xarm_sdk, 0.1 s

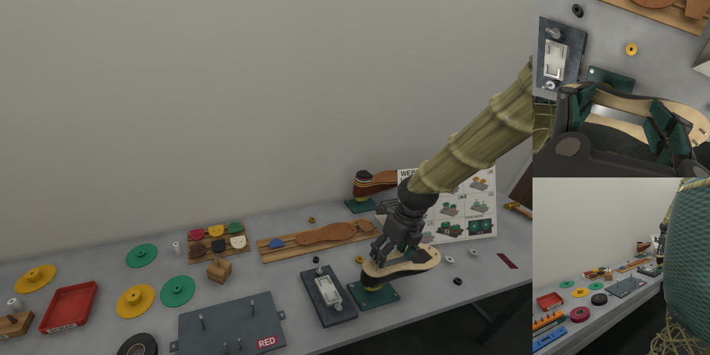R 613 -377 152, 0 0 -100, 26 -97 0, 85. Base. Camera 139 -2 737, 84 -1 -54, -2 -100 0
arm.set_servo_cartesian([612.5, -376.8, 152.1, 180.0, -0.1, 15.0])
arm.set_gripper_position(646)
base.move(0.0, 0.0, 0.0)

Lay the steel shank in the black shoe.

arm.set_servo_cartesian([612.5, -376.8, 152.2, 180.0, 0.0, 15.0])
arm.set_gripper_position(750)
base.move(-0.2, 0.0, 0.0)
